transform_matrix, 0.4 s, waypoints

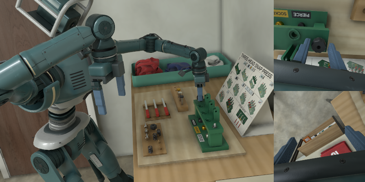R 383 -260 409, 0 0 -100, 0 100 0, 110. L 498 367 140, 0 0 -100, -25 97 0, 41. Base. Camera 763 -889 735, -40 83 -39, 92 38 -12
right matrix: -1.000 0.000 -0.002 0.383 0.000 1.000 0.001 -0.260 0.002 0.001 -1.000 0.409; gripper: 0.110
left matrix: -0.968 -0.252 0.002 0.498 -0.252 0.968 0.000 0.367 -0.002 -0.001 -1.000 0.140; gripper: 0.041
base: 0.000 0.000 0.000

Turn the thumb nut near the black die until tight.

right matrix: -1.000 0.000 -0.001 0.384 0.000 1.000 0.001 -0.260 0.001 0.001 -1.000 0.410
left matrix: -0.412 -0.911 0.001 0.498 -0.911 0.412 0.001 0.366 -0.002 -0.001 -1.000 0.140
base: 0.000 0.001 -0.001
